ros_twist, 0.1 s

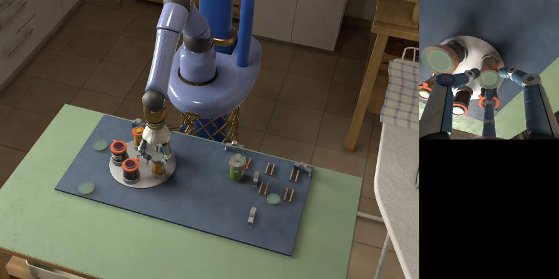R 515 9 113, 0 0 -100, 100 2 0, 40, tips 0 -27 146, 25 14 146, -25 14 146. Base. Camera 1719 542 1537, -67 -20 -72, -31 95 3

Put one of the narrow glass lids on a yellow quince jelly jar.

twist: {linear: {x: 0.000, y: 0.000, z: 0.000}, angular: {x: 0.00, y: 0.00, z: 0.00}}
gripper: {position: 0.026}
thumb: {thumb_x: 0.000, thumb_y: -0.023, thumb_z: 0.007}
index: {index_x: 0.031, index_y: 0.012, index_z: 0.014}
middle: {middle_x: -0.033, middle_y: 0.010, middle_z: 0.009}
cmd_vel: {linear: {x: 0.000, y: 0.000}, angular: {z: 0.00}}
